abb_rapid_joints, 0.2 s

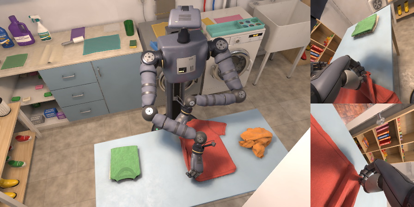R joints 65 16 -85 68 24 -79 54, 663 -135 53, -1 -44 -90, 100 -1 0, 0, tips 17 48 121, 21 60 126, 5 55 124, -13 52 122, -27 54 109. L joints 54 12 -89 112 29 -70 45, 365 -126 68, 1 0 -100, -58 81 0, 0, tips 17 -46 121, 22 -59 126, 4 -53 123, -13 -52 122, -28 -54 109. Torso joints 731. Base. Camera 1116 -384 1237, -65 11 -75, 23 97 -6
T_ROB_R: MoveAbsJ [65.3,15.8,-84.9,68.5,23.6,-78.8,54.2], vmax, fine, tool0;
T_ROB_R: g_MoveTo 0.0;
T_ROB_R: Set_thumb [17.1,47.7,120.6];
T_ROB_R: Set_index [20.8,60.3,125.8];
T_ROB_R: Set_middle [4.6,55.0,124.0];
T_ROB_R: Set_ring [-12.8,52.2,121.8];
T_ROB_R: Set_little [-27.3,53.6,109.4];
T_ROB_L: MoveAbsJ [53.9,12.4,-88.5,111.6,28.8,-69.5,45.4], vmax, fine, tool0;
T_ROB_L: g_MoveTo 0.0;
T_ROB_L: Set_thumb [17.4,-45.7,121.1];
T_ROB_L: Set_index [21.6,-59.2,126.0];
T_ROB_L: Set_middle [4.1,-53.3,123.1];
T_ROB_L: Set_ring [-12.7,-52.0,122.2];
T_ROB_L: Set_little [-27.7,-53.7,109.2];
Set_torso [730.6];
Set_base [0.0,0.0,0.0];

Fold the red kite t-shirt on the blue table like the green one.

T_ROB_R: MoveAbsJ [65.6,13.2,-86.2,66.1,22.4,-80.7,53.6], vmax, fine, tool0;
T_ROB_R: Set_thumb [19.0,65.6,111.2];
T_ROB_R: Set_index [19.6,42.3,118.4];
T_ROB_R: Set_middle [4.9,49.5,121.2];
T_ROB_R: Set_little [-27.2,53.6,109.4];
T_ROB_L: MoveAbsJ [53.6,14.3,-88.5,112.9,28.7,-69.0,45.2], vmax, fine, tool0;
T_ROB_L: Set_thumb [18.5,-66.5,110.2];
T_ROB_L: Set_index [19.9,-39.3,117.8];
T_ROB_L: Set_middle [4.6,-50.2,121.6];
T_ROB_L: Set_ring [-12.7,-51.9,122.1];
T_ROB_L: Set_little [-27.6,-53.6,109.2];
